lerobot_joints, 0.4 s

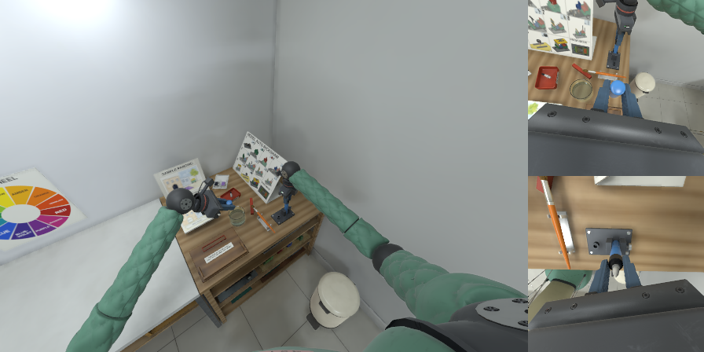R joints 27 28 -32 89 37 -99 169, 779 -272 129, 0 0 -100, 63 -78 0, 24. L joints 15 25 -28 118 56 -70 152, 662 20 301, 28 -73 -62, -93 -36 0, 21. Torso joints 945. Base. Camera 145 -17 930, 72 -14 -68, -20 -98 0
{"right_j1.pos": 27.0, "right_j2.pos": 28.2, "right_j3.pos": -31.7, "right_j4.pos": 89.1, "right_j5.pos": 36.9, "right_j6.pos": -98.6, "right_j7.pos": 168.5, "right_grip.pos": 22, "left_j1.pos": 14.7, "left_j2.pos": 24.8, "left_j3.pos": -28.1, "left_j4.pos": 118.3, "left_j5.pos": 55.7, "left_j6.pos": -70.0, "left_j7.pos": 152.5, "left_grip.pos": 19, "t1.pos": 945.0, "forward.pos": 0.0, "left.pos": 0.0, "turn_left.pos": 0.0}

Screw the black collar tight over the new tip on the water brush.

{"right_j1.pos": 27.0, "right_j2.pos": 27.9, "right_j3.pos": -31.4, "right_j4.pos": 88.9, "right_j5.pos": 36.7, "right_j6.pos": -98.8, "right_j7.pos": 169.5, "right_grip.pos": 36, "left_j1.pos": 14.7, "left_j2.pos": 24.8, "left_j3.pos": -28.1, "left_j4.pos": 118.3, "left_j5.pos": 55.7, "left_j6.pos": -70.0, "left_j7.pos": 152.5, "left_grip.pos": 11, "t1.pos": 945.0, "forward.pos": 0.0, "left.pos": 0.0, "turn_left.pos": 0.0}
